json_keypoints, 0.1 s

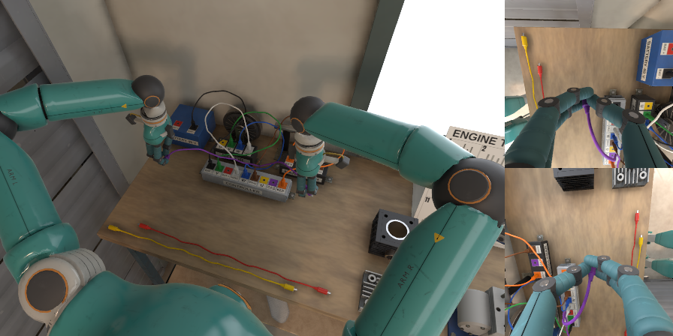R 485 -100 1016, 4 -12 -99, -100 -1 -4, 0, tips 0 -5 143, 12 1 144, -12 15 147. L 482 312 980, 4 10 -99, 100 -3 4, 0, tips 0 6 142, 12 -1 144, -12 -15 147. Base. Camera 5 -138 1685, 57 22 -79, 34 -94 -2
{"right": {"points": [479.8, -85.6, 1135.0, 494.5, -99.7, 1016.4, 474.6, -100.0, 1015.6], "thumb": [0.0, -5.3, 142.5], "index": [11.5, 1.3, 143.9], "middle": [-11.5, 15.2, 147.0]}, "left": {"points": [477.4, 299.6, 1099.1, 492.0, 311.6, 980.2, 472.1, 312.2, 979.5], "thumb": [0.0, 5.6, 142.4], "index": [11.5, -1.5, 143.5], "middle": [-11.5, -14.6, 147.4]}, "base": [0.0, 0.0, 0.000]}

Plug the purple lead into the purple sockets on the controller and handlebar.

{"right": {"points": [501.4, -102.4, 1156.6, 521.2, -100.7, 1037.8, 501.3, -99.6, 1036.2], "thumb": [0.0, 1.4, 139.4], "index": [11.5, -3.0, 141.9], "middle": [-11.5, 2.2, 141.9]}, "left": {"points": [494.3, 294.5, 1110.8, 514.8, 290.6, 992.3, 494.9, 290.1, 990.5], "thumb": [0.0, -0.8, 139.4], "index": [11.5, 1.4, 141.9], "middle": [-11.5, -1.1, 142.2]}, "base": [-0.1, 0.0, 0.000]}
